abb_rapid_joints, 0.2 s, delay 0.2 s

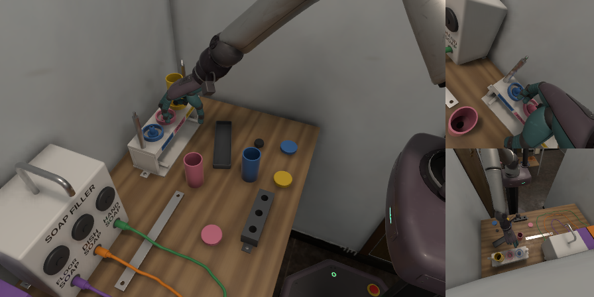R joints 29 55 18 86 36 13 -72, 655 -103 172, 0 0 -100, 96 28 0, 74, tips 15 2 124, 24 91 125, 6 91 125, -10 40 66, -22 39 59. Torso joints 820. Base. Camera 309 440 735, 27 -63 -73, -92 -39 0
MoveAbsJ [29.1,54.8,17.7,85.7,36.2,13.2,-71.8], vmax, fine, tool0;
g_MoveTo 74.2;
Set_thumb [14.6,1.8,124.4];
Set_index [23.7,91.0,125.3];
Set_middle [5.8,91.0,124.9];
Set_ring [-9.7,40.3,65.7];
Set_little [-21.6,39.4,59.3];
Set_torso [819.6];
Set_base [0.0,0.0,0.0];

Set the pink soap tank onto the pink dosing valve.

MoveAbsJ [33.5,57.3,30.6,101.3,36.7,-9.1,-72.1], vmax, fine, tool0;
Set_thumb [14.7,1.1,124.3];
Set_index [23.6,91.6,125.1];
Set_middle [5.8,91.2,124.9];
Set_ring [-9.8,40.3,65.8];
Set_little [-21.3,39.3,58.6];
Set_base [-0.1,0.0,0.0];
